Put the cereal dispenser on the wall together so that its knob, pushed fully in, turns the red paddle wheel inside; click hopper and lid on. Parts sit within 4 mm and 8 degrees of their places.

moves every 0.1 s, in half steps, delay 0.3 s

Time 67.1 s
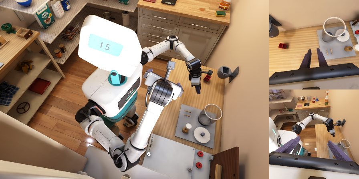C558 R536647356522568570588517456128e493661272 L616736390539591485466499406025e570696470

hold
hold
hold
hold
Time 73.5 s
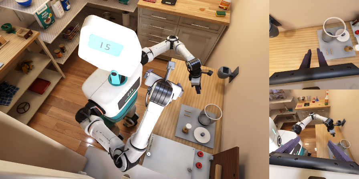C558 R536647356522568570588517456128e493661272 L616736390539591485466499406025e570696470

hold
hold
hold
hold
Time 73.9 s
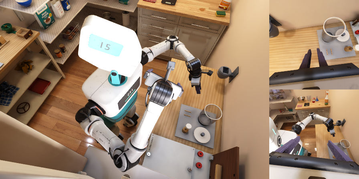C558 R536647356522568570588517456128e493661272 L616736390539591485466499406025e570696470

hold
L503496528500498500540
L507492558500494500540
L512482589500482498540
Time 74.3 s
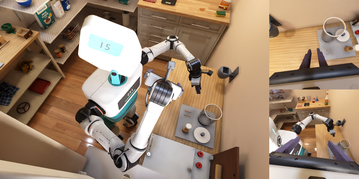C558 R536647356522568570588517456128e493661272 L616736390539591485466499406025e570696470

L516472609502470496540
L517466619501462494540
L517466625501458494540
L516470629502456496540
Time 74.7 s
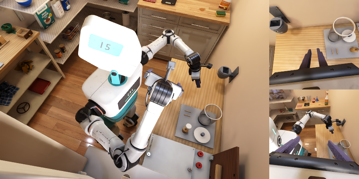C558 R536647356522568570588517456128e493661272 L618733405542590489476500403025e563691478

L516476629502456496540
L514486629503458494540e440468524
L512492629503458494500
L512500631501460494500
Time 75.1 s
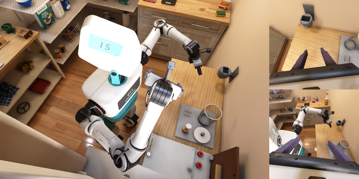C558 R536647356522568570588517456128e493661272 L622726436547588506512501401078e543676490

L512508629502462496500
L510510630504464496500
L510510630504466496500
L510508628502470496500e480494504
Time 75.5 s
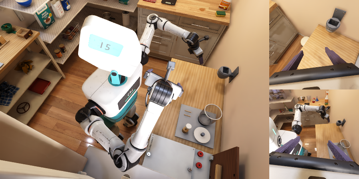C558 R536647356522568570588517456128e493661272 L624725462547586520538501407100e534671493

L509506624502476496500e480502506
L508504610502484496500
L506500592502490498500
L506498566
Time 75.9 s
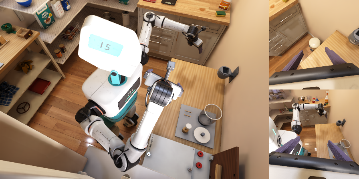C558 R536647356522568570588517456128e493661272 L626727490542585532559500419100e528668494

L506498542
L502498522
L501498510
hold
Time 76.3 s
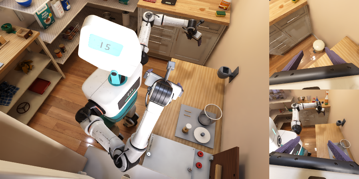C558 R536647356522568570588517456128e493661272 L628728509541584535564500423100e525668495

hold
hold
hold
hold
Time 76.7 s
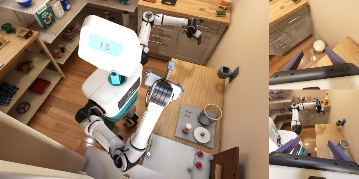C558 R536647356522568570588517456128e493661272 L628727511542584535564500423100e525668495

hold
L498500518500510500528
L493500539500522498500
L486498564500536498500
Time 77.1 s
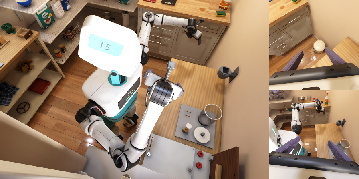C558 R536647356522568570588517456128e493661272 L628727510542584535564500423100e525668495

L483498580500546498500
L482498590500552496500e471546513
L482498590502554498500e491556509
L481498578504546498500
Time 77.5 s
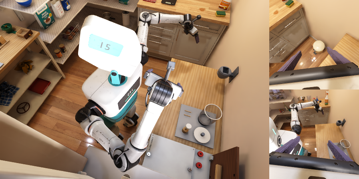C558 R536647356522568570588517456128e493661272 L626727523550584523543499410128e518670497

L485500560502538498500
L490500543502526500500
L494498527502516500500
L495498514502508500500
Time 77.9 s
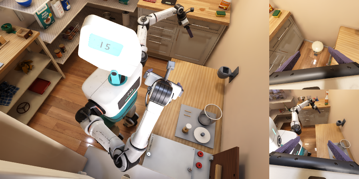C558 R536647356522568570588517456128e493661272 L622727540557582504509499400128e520681498

L497500508502504500500
hold
hold
hold
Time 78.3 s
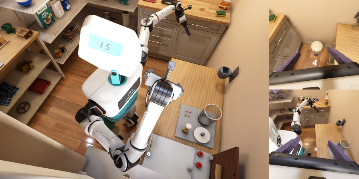C558 R536647356522568570588517455128e493661272 L621727544557582500501499400128e524682497

L499498516500484500500
L497496534498468500500
L488496549496452500500
L481494560496438500500
L472494563496432502500
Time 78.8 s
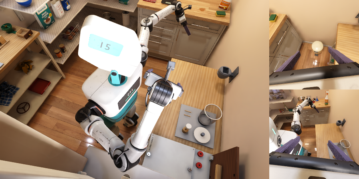C558 R536647356522568570588517456128e493661272 L621726545557582502505499400128e524681497

L461494560496432502500e496474496
L453496553496432500500
L446496545496432498500
L437496536496430500500
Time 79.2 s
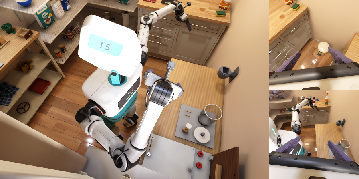C558 R536647356522568570588517456128e493661272 L617725558551583524547497412128e522676497

L430496528496430500500
L427498519494432501500
L423498509494432501500
L421498497496430500500e503478494
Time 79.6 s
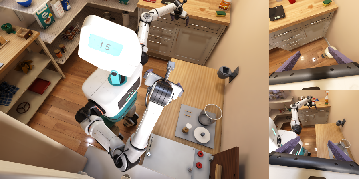C558 R536647356522568570588517456128e493661272 L605724568532584543585495447128e521669496

L421498487496430502500
L422496477494432503500
L425496467494432501500
L428496454494430501500
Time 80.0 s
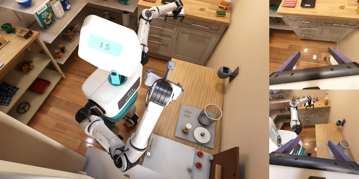C558 R536647356522568570588517455128e493661272 L588724570507586551600494497128e521663494

L431496444494430501500
L438496437494432501500
L448496432494434503500e502494496
L460496433496442502500e502498500
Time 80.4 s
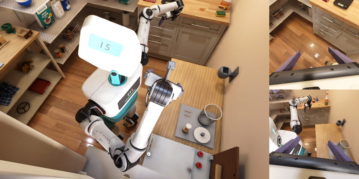C558 R536647356522568570588517456128e493661272 L571723563481588544588495548128e522658492

L472498440496452500500
L482498457496466500500
L490498475496480500500
L495498486498488500500
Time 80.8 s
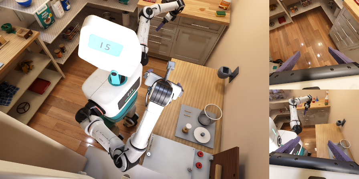C558 R536647356522568570588517456128e493661272 L559722547461589525551498586128e521655491

L497500492
L500500496500498500500
hold
hold
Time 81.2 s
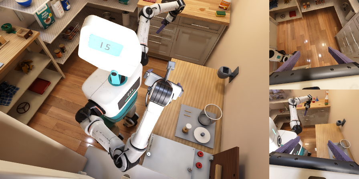C558 R536647356522568570588517456128e493661272 L556721542458589518538499593128e521655491

hold
B498500501
B491500503
B482500507
B472500511
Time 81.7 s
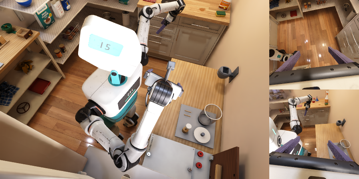C558 R536647356522568570588517456128e493661272 L556721542458589518537499593128e521655491

B463499515
B455499518
B448499521
L496500502 B443499523
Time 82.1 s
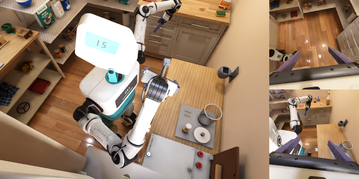C558 R531647361520568570589518457128e489661277 L547721547457589517536499593128e513655496

B439499525
B435499526
L500500500 B433498527
B432498527
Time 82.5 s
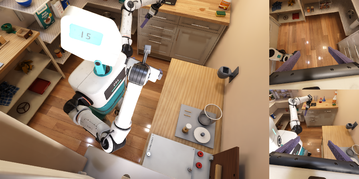C558 R510647380515568572592517464128e473661295 L513722567456589514529499596128e478655515

B433498527
B436498526
B440499524
B444499522
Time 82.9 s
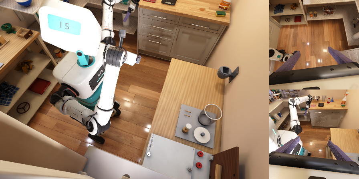C558 R488647397510568573594517471128e459661308 L477722584456589510522499598128e451655528

B450499520
B457499518
L504500499 B465499514
L504500499 B474500511
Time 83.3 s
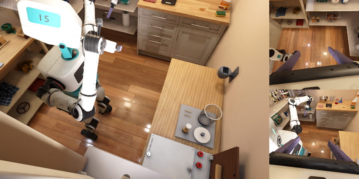C558 R461647415504568573596517479128e438661325 L434722601455589507513499599128e409655543

B483500507
hold
hold
hold
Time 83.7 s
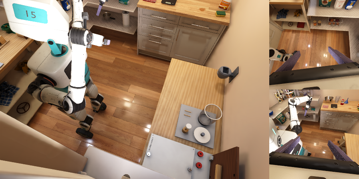C558 R448647423501568573597517482128e431661330 L415722607455589505510499600128e396655548

hold
hold
hold
hold
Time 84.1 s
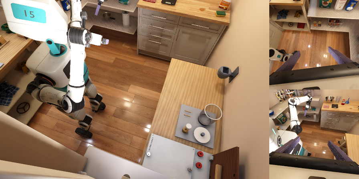C558 R447647423501568573597517483128e430661331 L413721607455589505509499600128e394655548

hold
R500502500 L500502500
R500508500e500508500 L500508500e500508500
R500516500e500516500 L500516500e500516500
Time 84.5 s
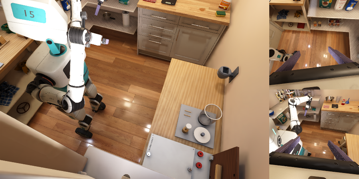C558 R447647423501568573597517483128e430661331 L413722607455589505509499600128e394655548

R500522500e500522500 L500522500e500524500
R500528500e500528500 L500528500e500530500
R500534500e500534500 L500534500e500536500
R500540500e500540500 L500540500e500538500
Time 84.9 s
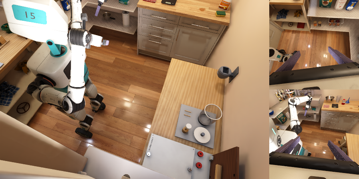C558 R447650423501568573597517483128e430664331 L413725607455589505509499600128e393658548

R500546500e500544498 L500546500e500540500
R500548500e501546496 L500550500e500542500
R500546500e500544498 L500546500e500542500
R500542500e500542500 L500542500e500542500
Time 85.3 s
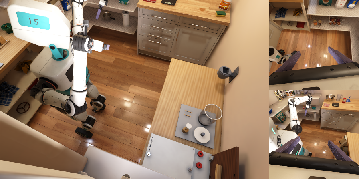C558 R447658423501568573597517483128e430670331 L413732607455589505509499600128e393664548

R500540500e500540500 L500540500e500542500
R500540500e500540500 L500538500e500540500
R500540500e500540500 L500540500e500540500
R500540500e500542500 L500542500e500540500
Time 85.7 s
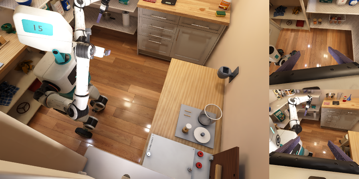C558 R447668423501568573597517483128e430680330 L413743607455589505509499600128e393673549

R500538500e500540502 L500540500e500540500
R500540500e500540500 L500540500e500540500
R500540500e500540500 L500538500e500540500
R500542500e500542500 L500540500e500542500
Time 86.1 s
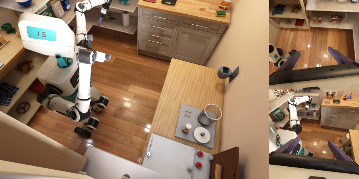C558 R447678423501568573597517483128e430691330 L413753607455589505509499600128e393685549

R500540500e500542500 L500540500e500542500
R500538500e500540500 L500540500e500540500
R500538500e500538500 L500538500e500538500
R500538500e500538500 L500538500e500538500
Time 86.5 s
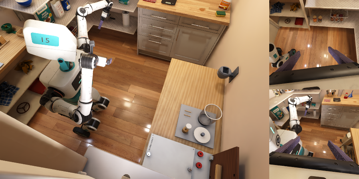C558 R447686423501568573597517483128e430698330 L413761607455589505509499600128e393692549

R500538500e500538500 L500538500e500538500
R500538500e500538500 L500538500e500538500
R500538500e500538500 L500538500e500538500
R500538500e500538500 L500538500e500538500
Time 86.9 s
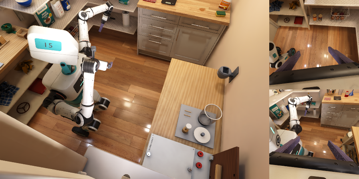C558 R447695423501568573597517483128e430707330 L413769607455589505509499600128e393700549

R500538500e500538500 L500538500e500538500
R500538500e500538500 L500538500e500538500
R500540500e500540500 L500540500e500540500
R500540500e500540500 L500538500e500540500
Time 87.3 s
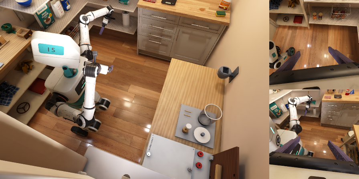C558 R447704423501568573597517483128e430718330 L413779607455589505509499600128e393711549

R500540500e500540500 L500540500e500540500
R500540500e500540500 L500540500e500540500
R500540500e500540500 L500540500e500540500
R500540500e500540500 L500540500e500540500
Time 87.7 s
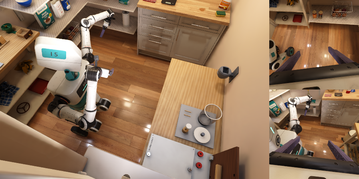C558 R447712423501568573597517483128e430724330 L413787607455589505509499600128e393718549

R500538500e500538500 L500538500e500540500
R500538500e500538500 L500538500e500540500
R500540500e500540500 L500540500e500538500
R500538500e500538500 L500538500e500538500
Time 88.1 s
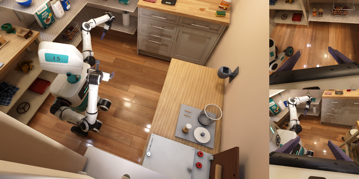C558 R447721423501568573597517483128e430733330 L413796607455589505509499600128e393726549

R500538500e500538500 L500538500e500538500
R500538500e500538500 L500538500e500538500
R500538500e500538500 L500538500e500538500
R500534500e500536502 L500534500e500538500
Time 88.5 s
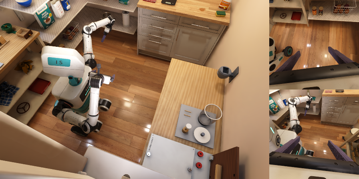C558 R447731423501568573597517483128e430744330 L413805607455589505509499600128e393737549

R500528500e499532504 L500528500e500536498
R500522500e499524504 L500522500e500528498
R500514500e500516502 L500514500e500518498
R498508500 L500508500
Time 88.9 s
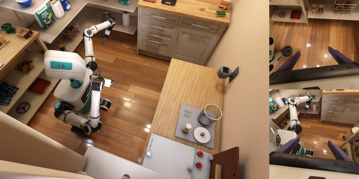C558 R447737423501568573597517483128e430750330 L413812607455589505509499600128e393744549

hold
R500502500
hold
hold
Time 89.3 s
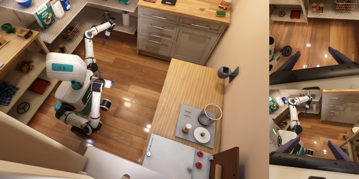C558 R447740423501568573597517483128e430754331 L413815607455589505509499600128e394748548

hold
E491505
E468520
E440538
E422549
E426547
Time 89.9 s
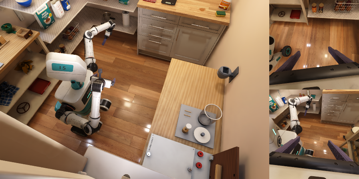C558 R447740423501568573597517483128e430754331 L413815607455589505509499600128e394748548

E450532
hold
hold
hold
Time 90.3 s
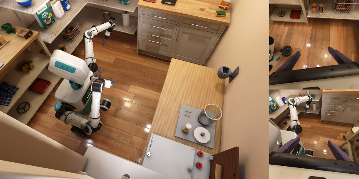C558 R447740423501568573597517483128e430754331 L413815607455589505509499600128e394748548

hold
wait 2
L521516492495506497500
L544534486488510492500
L569554476481516487500
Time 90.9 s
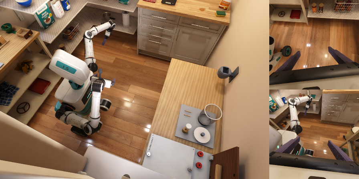C558 R447740423501568573597517483128e430754331 L413815607455589505509499600128e394748548

L585568464477520484500
L594574455474522482500
L597576450472522479500e534554518
L596576444472520479500e535556516
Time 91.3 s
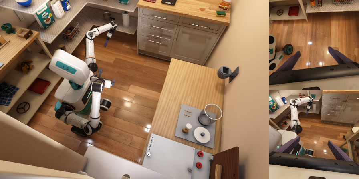C558 R447740423501568573597517483128e430754331 L422822604460592501517507598128e397752550

L595574438474518478500
L592572433474516478500
L587572432473516476500
L587570428473514476500
